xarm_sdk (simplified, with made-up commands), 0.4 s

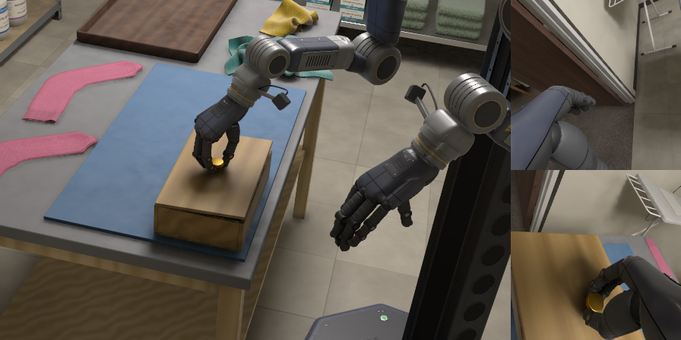R 474 -117 110, -5 0 -100, 99 16 -5, 12, tips 15 33 124, 24 61 126, 6 59 125, -10 43 56, -22 41 51. L 396 334 285, 0 0 -100, -100 0 0, 96, tips 15 12 123, 21 -106 124, 4 -106 125, -13 -107 122, -28 -104 102. Base. Camera 961 1121 1025, -34 -75 -57, -93 36 8
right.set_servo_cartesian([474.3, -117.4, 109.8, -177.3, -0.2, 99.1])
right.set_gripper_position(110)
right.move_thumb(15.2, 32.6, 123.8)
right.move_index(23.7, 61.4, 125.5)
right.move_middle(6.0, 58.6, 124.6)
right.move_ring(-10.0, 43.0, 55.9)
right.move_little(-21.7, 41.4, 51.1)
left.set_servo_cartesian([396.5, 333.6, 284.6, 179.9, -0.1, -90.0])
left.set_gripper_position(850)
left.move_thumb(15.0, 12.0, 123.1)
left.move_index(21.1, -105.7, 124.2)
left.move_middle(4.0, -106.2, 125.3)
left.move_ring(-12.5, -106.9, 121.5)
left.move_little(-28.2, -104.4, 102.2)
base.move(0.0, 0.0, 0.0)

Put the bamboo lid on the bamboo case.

right.set_servo_cartesian([474.8, -117.6, 103.3, -179.9, 0.2, 99.1])
right.set_gripper_position(5)
right.move_thumb(17.2, 54.5, 115.7)
right.move_index(21.2, 47.6, 120.6)
right.move_middle(5.7, 49.6, 120.4)
right.move_ring(-10.1, 43.3, 55.7)
right.move_little(-21.3, 41.4, 51.1)
left.set_servo_cartesian([397.1, 333.7, 284.3, 179.9, 0.0, -90.0])
base.move(0.1, 0.0, 0.0)
